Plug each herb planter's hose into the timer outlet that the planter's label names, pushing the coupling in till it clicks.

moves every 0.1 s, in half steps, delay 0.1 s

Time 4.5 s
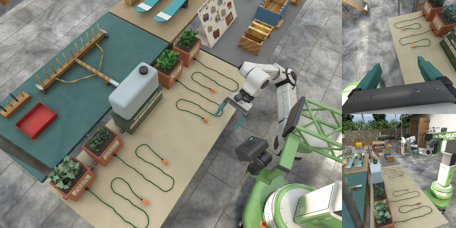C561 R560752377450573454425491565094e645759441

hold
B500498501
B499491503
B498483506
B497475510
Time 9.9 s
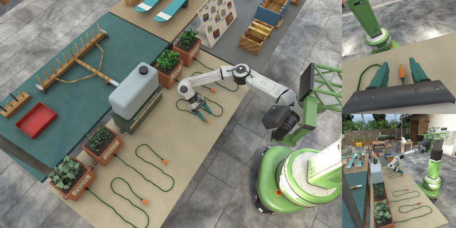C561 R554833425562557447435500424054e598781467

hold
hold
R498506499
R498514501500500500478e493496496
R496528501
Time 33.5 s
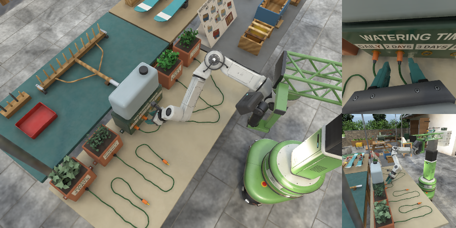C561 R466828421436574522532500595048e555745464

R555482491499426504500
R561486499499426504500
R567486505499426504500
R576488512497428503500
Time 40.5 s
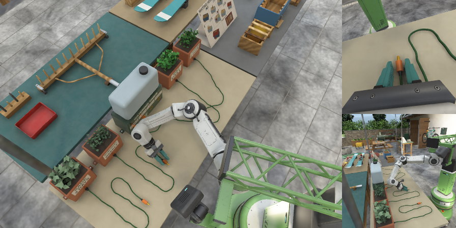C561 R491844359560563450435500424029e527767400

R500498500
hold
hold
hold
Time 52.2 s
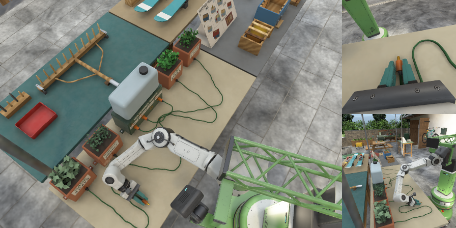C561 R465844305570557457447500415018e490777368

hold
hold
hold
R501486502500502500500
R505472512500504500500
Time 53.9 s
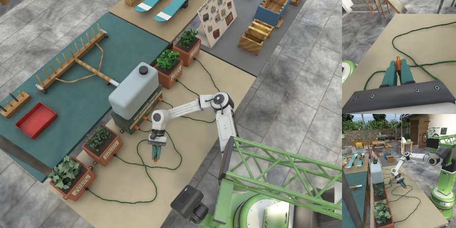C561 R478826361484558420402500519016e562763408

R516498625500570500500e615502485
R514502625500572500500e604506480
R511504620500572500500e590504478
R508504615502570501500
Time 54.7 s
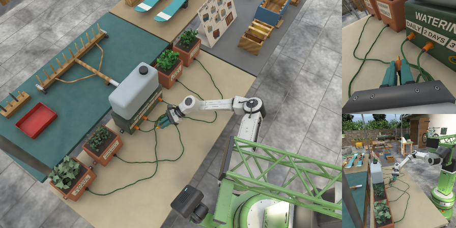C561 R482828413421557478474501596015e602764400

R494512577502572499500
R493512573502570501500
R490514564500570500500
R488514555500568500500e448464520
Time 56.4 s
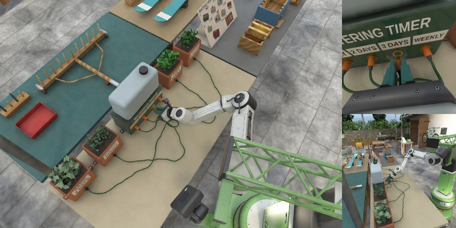C561 R475834438432558546556500583015e586757405

R487498509
R487500509
R485498508
R485498510
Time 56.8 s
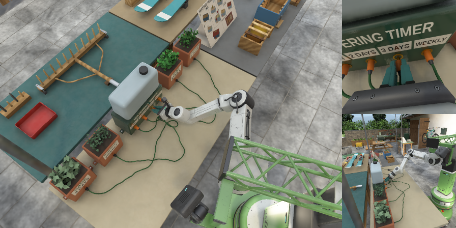C561 R472834440433558546556499583015e583756406

R484496512501500502500
R481496515505500506500
R481494515
R476492518505500506500
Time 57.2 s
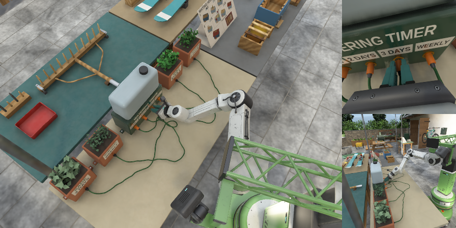C561 R470834441433558545556500583015e582756406

R474492519
R471492521
hold
R479494515507502506500
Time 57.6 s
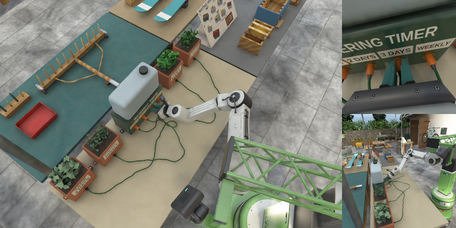C561 R469834442433559545556500583016e580756406

R479494515
hold
hold
R486494511503500505500
R492496506503500503500
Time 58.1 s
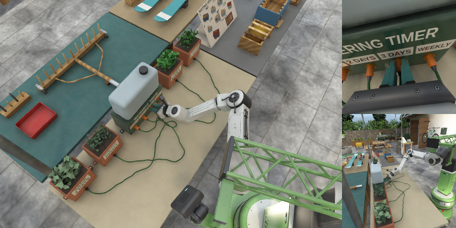C561 R469834442433558546556500583016e580756407

R498498501502500501500
R503500497500500500500
R504500495
hold
hold
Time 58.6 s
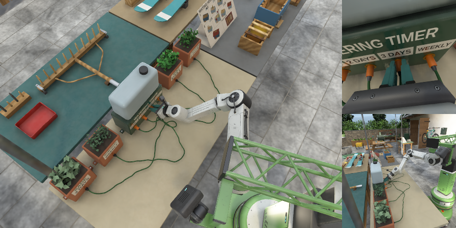C561 R469834442433558546556500583016e580756407

R503500497500500500540
R501500498500500500540
R501500498500500500540
R500500500500500500540
R500498500500500500534
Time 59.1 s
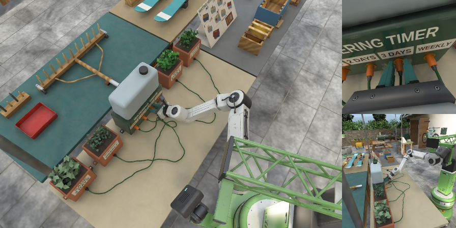C561 R469834442433558546556500583030e581757406

hold
R506492495
R515486490
R530472482
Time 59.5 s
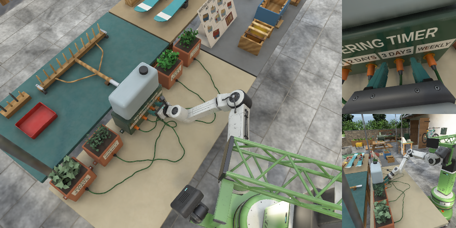C561 R471832441433558546556500583060e582755406

R541458472
R549446466
R552444463
R547448468
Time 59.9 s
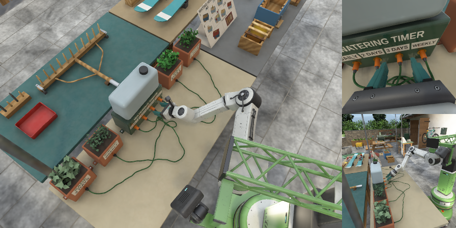C561 R479824435433558546556500583060e589747404

R536458475
R525470484
R515482490
R506492495
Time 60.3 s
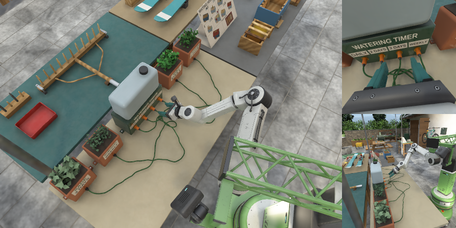C561 R486816430433558546556500583060e597738399

hold
hold
hold
hold
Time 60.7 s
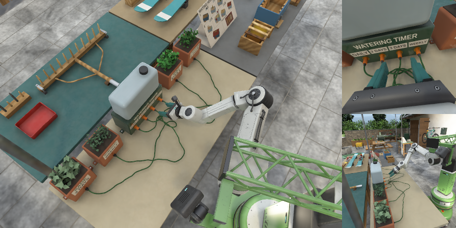C561 R487815430433558546556500583060e597737398

hold
hold
hold
hold
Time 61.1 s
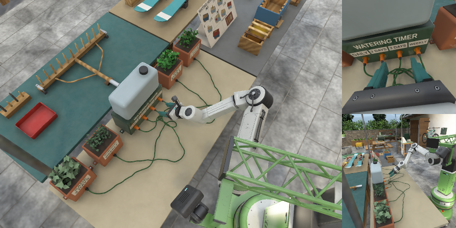C561 R487815430433558546556500583060e597737398

done
